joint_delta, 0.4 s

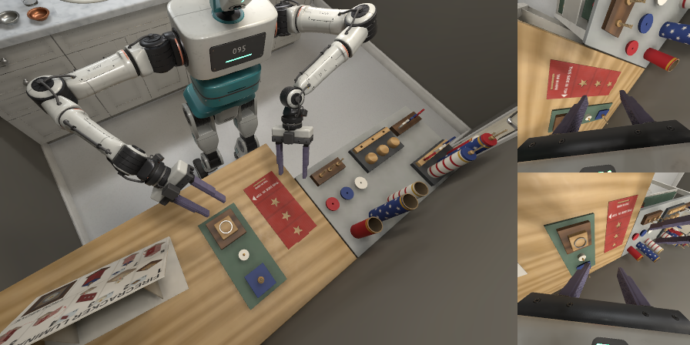R joints 104 82 -103 109 111 -40 29, 542 -291 1062, 59 53 -61, -5 77 63, 66. L joints 118 18 -119 109 65 -54 48, 551 9 1018, 63 -18 -76, 68 61 41, 76. Torso joints 382. Base. Camera 750 -334 1762, -31 29 -91, 49 86 10

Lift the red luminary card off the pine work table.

R586293450449295370632500 L468488554407673398697500
